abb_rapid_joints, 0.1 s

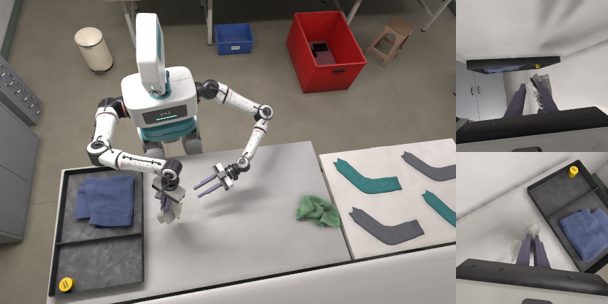R joints 112 10 -94 71 89 -104 106, 561 -99 261, 24 -28 -93, -76 -65 0, 9. L joints 58 58 -72 102 -33 35 -80, 492 61 157, 21 -95 -23, 98 22 -1, 33. Torso joints 320. Base. Camera 915 -7 1429, -41 19 -89, 30 95 7
T_ROB_R: MoveAbsJ [112.0,10.4,-94.2,70.8,89.4,-103.7,106.2], vmax, fine, tool0;
T_ROB_R: g_MoveTo 8.8;
T_ROB_L: MoveAbsJ [58.1,57.9,-72.1,102.2,-33.2,35.4,-80.3], vmax, fine, tool0;
T_ROB_L: g_MoveTo 33.3;
Set_torso [320.2];
Set_base [0.0,0.0,0.0];

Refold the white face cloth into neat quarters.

T_ROB_R: MoveAbsJ [112.0,10.3,-94.2,70.7,89.4,-103.7,106.4], vmax, fine, tool0;
T_ROB_R: g_MoveTo 4.9;
T_ROB_L: MoveAbsJ [56.9,49.8,-70.1,92.6,-31.4,42.2,-85.1], vmax, fine, tool0;
T_ROB_L: g_MoveTo 30.3;
